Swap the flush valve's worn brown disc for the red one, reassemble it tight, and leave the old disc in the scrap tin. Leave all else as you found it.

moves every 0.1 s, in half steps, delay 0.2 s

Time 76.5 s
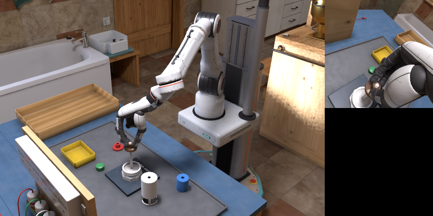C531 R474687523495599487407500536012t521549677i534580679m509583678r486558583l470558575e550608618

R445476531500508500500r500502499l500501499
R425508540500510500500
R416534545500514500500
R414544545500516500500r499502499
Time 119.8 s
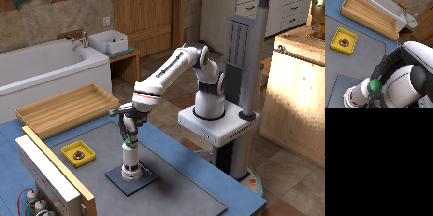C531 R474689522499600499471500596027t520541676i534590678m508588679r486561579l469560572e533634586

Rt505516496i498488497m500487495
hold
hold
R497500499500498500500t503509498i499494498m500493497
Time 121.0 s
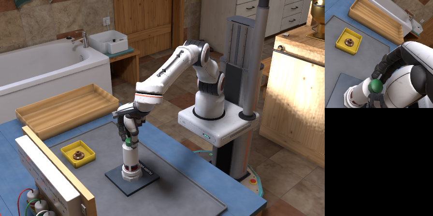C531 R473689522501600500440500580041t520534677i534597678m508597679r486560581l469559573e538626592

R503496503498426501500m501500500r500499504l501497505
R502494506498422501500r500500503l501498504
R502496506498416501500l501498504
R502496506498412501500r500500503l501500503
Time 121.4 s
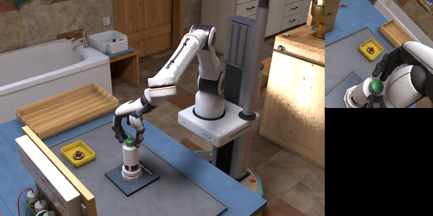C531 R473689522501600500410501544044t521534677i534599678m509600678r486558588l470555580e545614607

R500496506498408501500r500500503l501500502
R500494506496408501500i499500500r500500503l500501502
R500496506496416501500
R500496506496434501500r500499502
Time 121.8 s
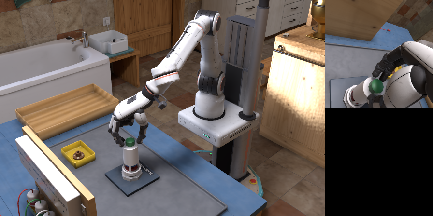C531 R474689522501600501403501477044t521534677i534599678m509599678r486558592l470555583e551606624

R499496504497446499500
R497496505497448499500
R497498505498448501500
R497496505498450501500
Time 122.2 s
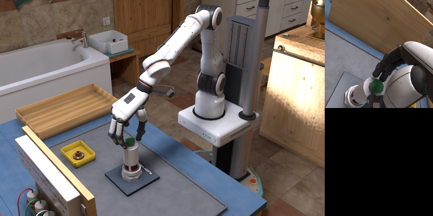C531 R474689522501600501423501436044t521534677i533599678m509599678r486557594l470556584e552604631

R497496505497450499500
R497498505497452499500
R499498504497452499500
R499498504499450498500
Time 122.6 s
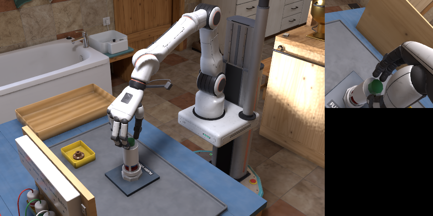C531 R474689523500600500451500413044t521534677i533599678m509599678r486557594l470556584e550604632

R499498503499448498500
R499498503499446498500
R499498503499442498500
R499500503499434498500
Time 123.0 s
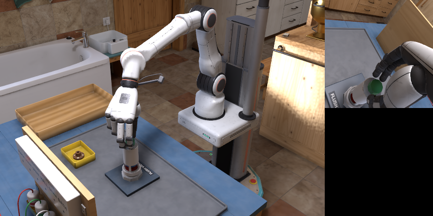C531 R473688523499600500488500401044t521534677i533599678m509599678r486557594l470556584e544606628

R499500504499426498500
R499500504501422497500
R499498503501418496500
R499500503503418495500
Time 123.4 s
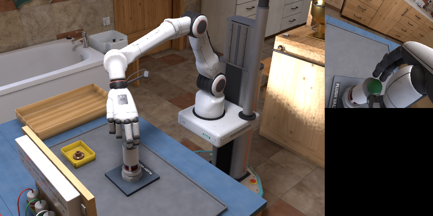C531 R473688523499600499540500408044t521534677i533599678m509599678r486557594l470556584e532612620

R499500503503422497500
R501500502503426497500
R501500502503434497500
R503500501503448497500
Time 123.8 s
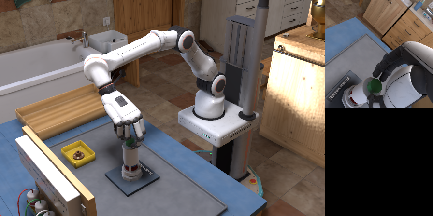C531 R473688522499600498584500446044t521534677i533599678m509599678r486557594l470556584e518626607

R503500501504464499500
R501500504504482499500
R501500504504494499500
hold
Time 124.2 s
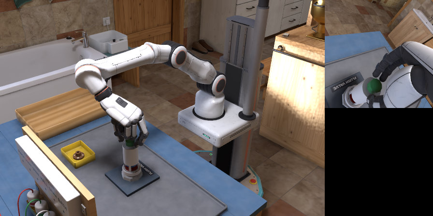C531 R473688522500600499596500473044t521534677i533599678m509599678r486557594l470556584e513636599

hold
hold
Rt500501500i500498500m500499500
R501498504500504500500t500507500i500492500m500493500
R501498502500506500500t500512500i500487500m500488500
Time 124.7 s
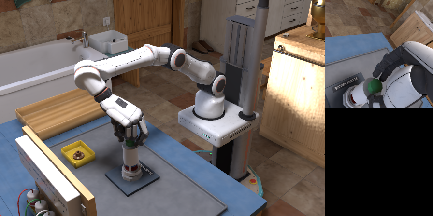C531 R473688522500600500596500473044t521534677i533599678m509599678r486557594l470556584e512637598

R501498502500508500500t500511500i500493500m500488500
R501500502500510500500t500500499i500498499m500499499
R501500504500518500500t501506498i499495498m499498498r500500499
R499500504498530501500t501513496i499492498m499495497r500500496l501501496
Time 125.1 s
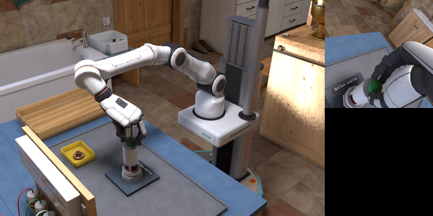C531 R473688522500600500594500467029t521540677i534591679m509591679r486557594l470556584e513635600

R501496504498548501500t502518495i499490497m499491497
R501496504498566501500r500500496l501501496
R501496504498578501500i498490497m500492497r500500496l501501497
R501496504496582501500r499500496l501501497
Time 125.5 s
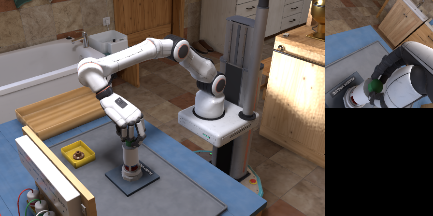C531 R473688523501600501582500443027t521542676i534589678m508591678r486557590l470557581e519624608

R501496504497582503500r499501496l500501497
R501496504497582503500r500501496l500500497
R501496504497580503500r500501496l500501497
R501496504497572503500
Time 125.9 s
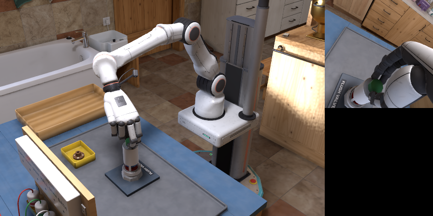C531 R473689523502600501535501406027t521542676i534590678m509591678r486558585l470558577e533611621

R503496501497562503500r499501497l500501497
R503496501499556504500
R503496503501554504500r500502498
R501496504499554503500
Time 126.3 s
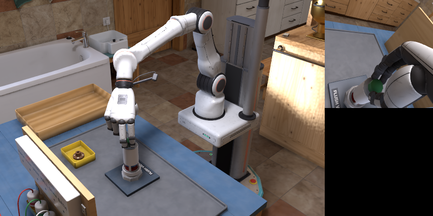C531 R473689523502600500484500401027t521542676i534589678m509591678r486559581l469559573e544606629

R501496502499550503500
R503496501501546502500
R503496501501546502500
R501496502501548502500
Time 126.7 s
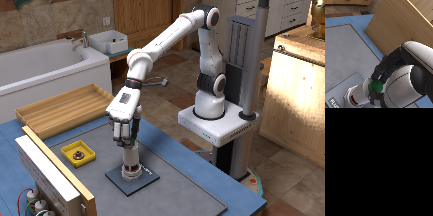C531 R473689523502600499448500415027t521542676i534590678m509591678r486560580l469559572e550604632

R503496501501550502500
R503496501501552502500
R503496501503554501500
R501496502503556501500
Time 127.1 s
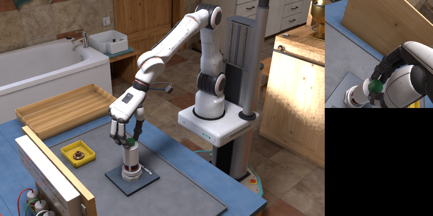C531 R474689523502600499421501439027t521542676i534590678m509591678r486560580l469559572e552604631

R501496502503570501500
R500496500503584501500
R500496500503590501500
R500496500503592501500
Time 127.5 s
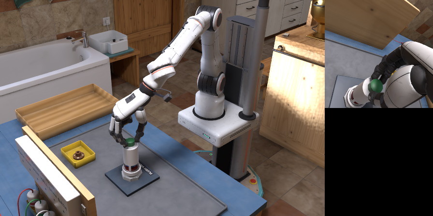C531 R474689523501600498400501491027t521542676i534590678m509591678r486560580l469559572e550606623

R500496500503588501500t504517496r499501499
R500496500504584499500
R500496500504580499500
R500498500502574499500
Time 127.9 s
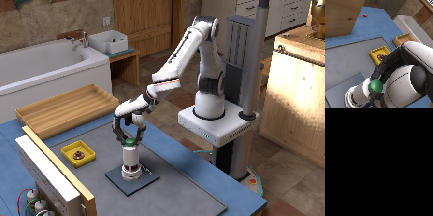C531 R473689522500600498416501554027t521542676i534590678m509591678r486561579l469559572e544615605

R501496502502562499500
R499496503501556497500
R499498503501552497500
R499498503499544498500
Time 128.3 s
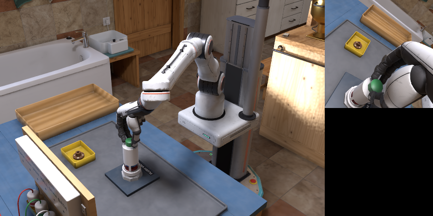C531 R474689522499600499447500585027t521542676i534590678m509591678r485561579l469559572e537628591

R501500504499534498500
R501500504500520500500
R501500502500508500500
hold
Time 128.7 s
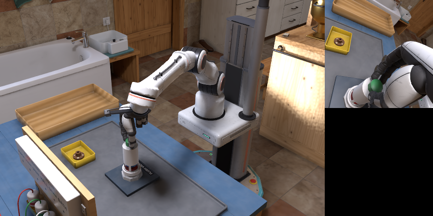C531 R473689522499600499474501597027t521542676i534590678m509591678r485561579l469559572e532637584

R501500504499500498500
hold
hold
R501498502500498500500t502514497i499492498m500494498
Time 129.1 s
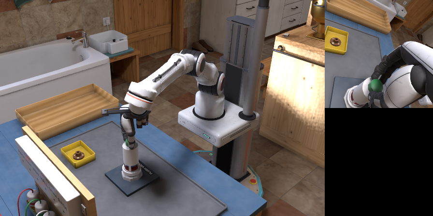C531 R473689522500600499476501597027t522542676i534590678m509591678r485561579l469559572e532637584

R500496500500494500500t501505499i499497499m500498499
R501496502500488500500t500499500i500501500m500501500
R501496502500478500500t500498500i500501500m500501500
R501496502500466500500t500498500i500501500m500501500
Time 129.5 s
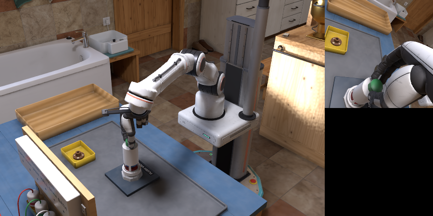C531 R473689522500600499473501596028t522542677i534591678m509592678r485561579l469559572e532636585

R501496502500456500500t500498500i500502500m500502500
R501496502500450500500t500495500i500505500m500505500r500499501l500499501
R501496504498442501500t500494500i500507500m500507500r500499505l501498505
R501496504498434501500m500504500r500498505l501498505
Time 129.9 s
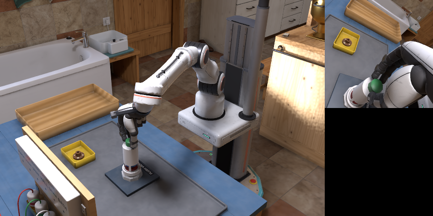C531 R473689522501600500448500585033t522539677i534593679m509594678r485561579l469559572e538626592

R501496504498428501500r500498509l501498508
R501496504498420501500
R501494504498414501500i500500499r500500505l500500504
R502494506496412501500r500500503l501500502
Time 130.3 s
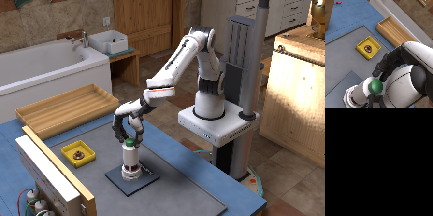C531 R473689522501600501409501542044t522534677i534600679m509599678r486558589l469556581e545614607

R502496506496408501500r500500503l501500502
R502496506496408501500l501500502
R500496506496418501500r500500502
R498496507496436501500l500500501
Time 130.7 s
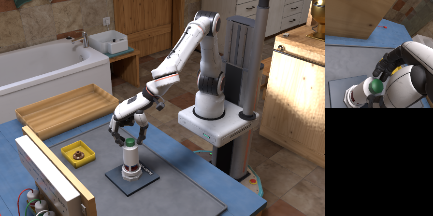C531 R474689522501600501401501484045t522533677i534600678m509599678r486558592l470556583e551606625

R497496505498444501500
R497496505498446501500
R497496505498448501500
R497496505497452499500
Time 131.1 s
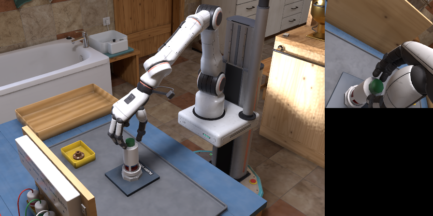C531 R474689522501600501424501435045t522533677i534600678m509599678r486558594l469556585e552604631

R497498505497452499500
R497498503497452499500
R499496503499452498500
R499498504500448500500
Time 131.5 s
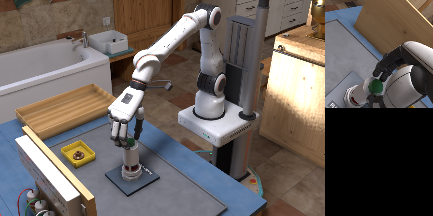C531 R474689523500600500448500414045t522533677i534600678m509599678r486558594l469556585e549604632

R499498504499446498500
R499498503497446499500
R499498503499442498500
R499498503499432498500
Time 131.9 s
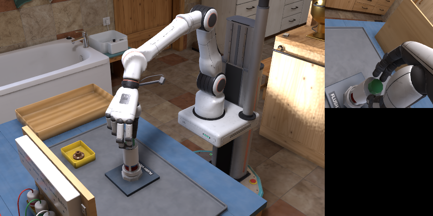C531 R473689523500600500484500401045t522533677i534600678m509599678r486558594l469556585e543606628

R499498503499426498500
R497500503501422497500
R499500503501418497500
R499500503501418496500
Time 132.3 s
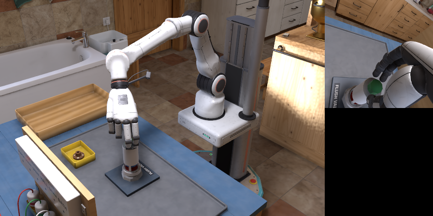C531 R473688523499600499542500409045t522533677i534600678m509599678r486558594l469556585e531613620

R499498503503420497500
R501500502503426497500
R503500501503436497500
R501500502503450497500
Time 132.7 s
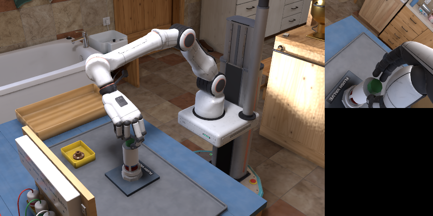C531 R473688522499600499581500442045t522533677i534600678m509599678r486558594l469556585e518626607

R501500502504466499500
R501500502504482499500
hold
hold
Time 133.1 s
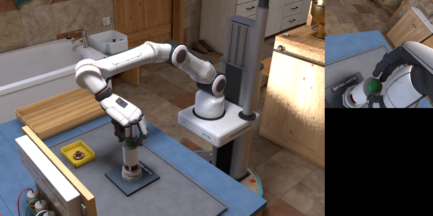C531 R473688522500600499596500472045t522533677i534600678m509599678r486558594l469556585e513636599

hold
R501498504500502500500t500504500i500497500m500496500
R501498504500506500500t500510500i500492500m500490500
R501496504500508500500t499512500i500489500m500488500
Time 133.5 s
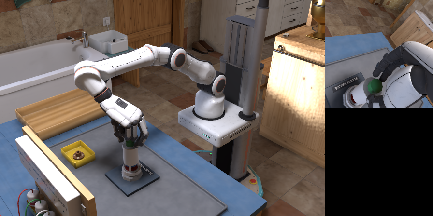C531 R473689522500600500596500472044t522533677i534599678m509599678r486558594l469556585e512637599

R501498502500510500500t499510500i500489500m500495500
R501498502500518500500t500498500i500499500m500500499
R501500502500530500500t501507498i499500499m500495498r500500499l501500499
R501500504498550501500t502513496i498497498m500492497r500500496l501501496
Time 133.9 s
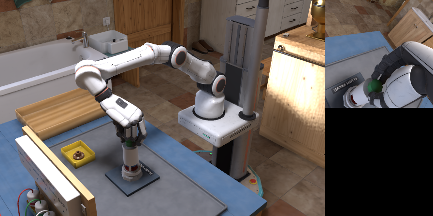C531 R473688522500600500594500466029t521541678i535590678m509591679r486558594l469556585e514634601

R499498504498564501500t502519495i498493498m500490497
R501496504496576501500r500500496l501501496
R501496504496584501500m500490496r500500496l501501497
R501496504497582503500r500500496l501501497
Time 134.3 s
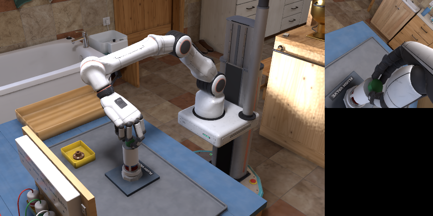C531 R473689523501600502573500432027t522542677i533591677m509590678r486558590l470557581e522620612

R501496504497582503500r500501496l500501497
R503496503497580503500r500501496l500501497
R503496503497574503500
R503496503497564503500r500501496l500501497
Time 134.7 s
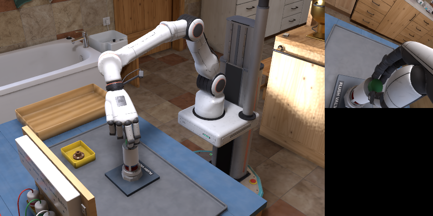C531 R473689523502600501514501401027t522542677i533591678m509591678r486558584l470558576e537609624

R503496501499554504500
R503496501499554504500
R503498501499552503500r499502498l500500499
R503496501499550503500
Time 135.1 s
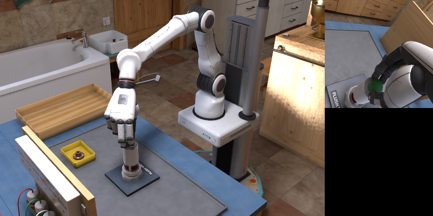C531 R473689523502600500474501403027t522542677i533591678m509590678r486559581l469559573e546605630

R503496501501548502500
R503498501501546502500
R503496501501546504500
R503496501501550504500
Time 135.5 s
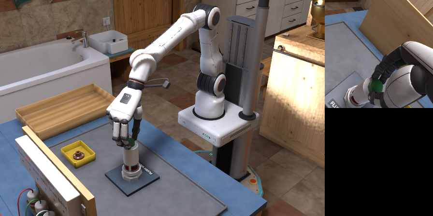C531 R473689523502600499440501420027t521542677i533591678m509591678r486561580l469559573e551604632

R503498501501552502500
R501498502503554501500
R500496500503556501500
R500496500503570501500
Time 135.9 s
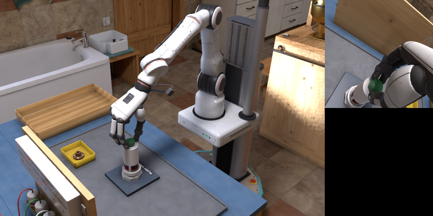C531 R474689523502600499413501452027t521542677i533591678m509591678r486561580l469559573e552604630

R500496500503584501500
R500496500503590503500
R500496500503590503500
R500496500503588501500
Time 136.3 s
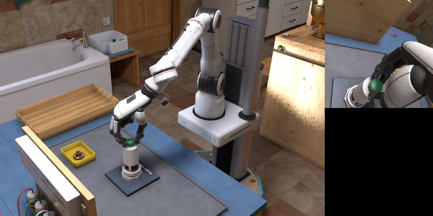C531 R474689523501600498400501508027t521542677i533591678m509591678r486561580l469559573e549608618

R500496500502582499500
R498498501502578499500
R498496501502572499500
R499496503502566499500
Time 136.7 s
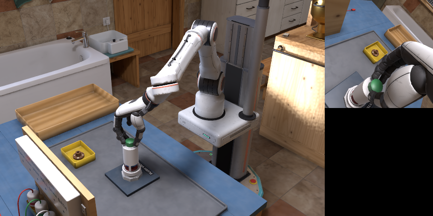C531 R474689522500600498420501560027t521542677i533591678m509591678r486561580l469559573e543618601

R499498503502558499500
R499498503501552497500
R499498503501546497500
R499498504499534498500
